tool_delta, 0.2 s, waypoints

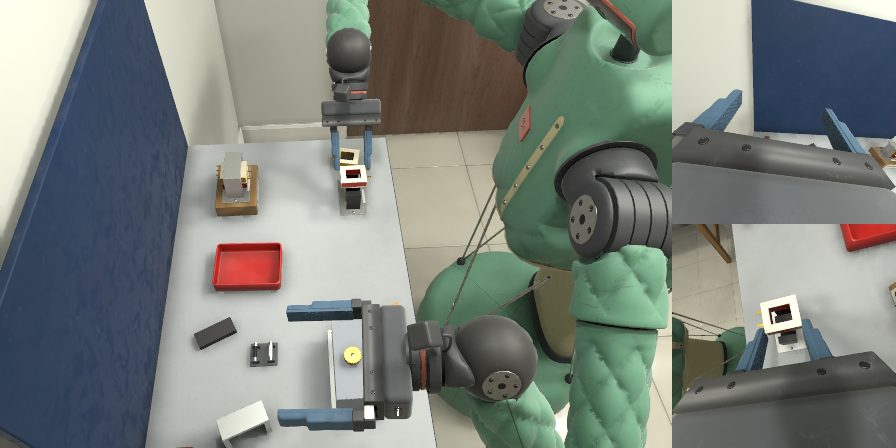R 33 779 731, 4 76 -65, -100 0 -6, 48. L -43 551 228, -100 7 1, 1 9 100, 110. Camera 852, 0 80 60, 100 0 0

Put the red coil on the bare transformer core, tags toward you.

R497500501500500500488 L500500500500500500500
